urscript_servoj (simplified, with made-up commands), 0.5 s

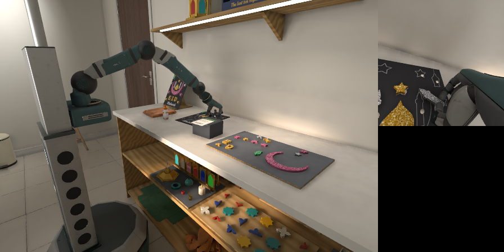R joints 21 58 74 10 17, 741 -236 15, 10 15 -98, 83 -56 0, 1, tips 18 34 106, 18 57 108, 7 44 64. Torso joints 615. Base. Camera -195 -1080 379, 61 72 -32, 76 -65 -2
servoj([0.3668, 1.0150, 1.2855, 0.1709, 0.2924])
rq_move(251)
set_thumb([0.018, 0.034, 0.106])
set_index([0.018, 0.057, 0.108])
set_middle([0.007, 0.044, 0.064])
set_torso([0.615])
set_base([0.000, 0.000, 0.0000])

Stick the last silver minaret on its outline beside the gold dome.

servoj([0.3681, 1.0355, 1.2841, 0.1508, 0.3098])
rq_move(254)
set_thumb([0.018, 0.037, 0.105])
set_index([0.019, 0.055, 0.106])
set_middle([0.007, 0.044, 0.065])
set_base([0.000, 0.000, 0.0001])
